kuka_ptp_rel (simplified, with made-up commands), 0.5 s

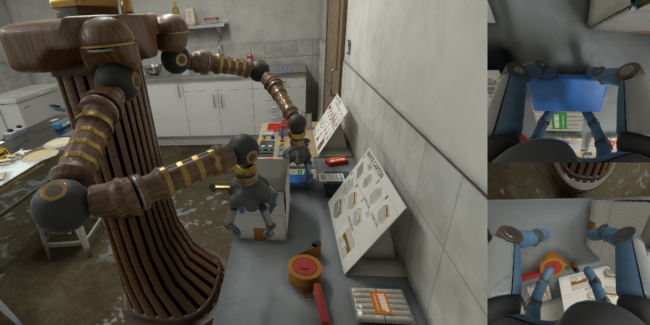R joints 86 69 -101 128 78 -84 -2, 484 -325 961, 0 26 -97, 70 69 18, 104, tips 0 -62 179, 62 0 179, 0 62 179, -62 0 179. L joints 46 78 -118 103 70 -67 111, 610 208 813, 0 0 -100, -68 -73 0, 109, tips 0 61 177, 54 10 176, -7 -67 178, -67 -9 178. Torso joints 411. Base. Camera 629 -1102 1544, -18 88 -43, 98 17 -7

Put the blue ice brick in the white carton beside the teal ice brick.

L: PTP_REL {A1 2.72, A2 10.24, A3 9.77, A4 9.54, A5 10.71, A6 -7.35, A7 0.38}
L: GRIP(93.8)
L: SET_thumb({thumb_x 0.0, thumb_y 0.7, thumb_z 1.0})
L: SET_index({index_x -1.5, index_y -6.0, index_z -1.9})
L: SET_middle({middle_x 4.5, middle_y 0.0, middle_z 0.1})
L: SET_ring({ring_x 0.7, ring_y 5.6, ring_z -0.9})
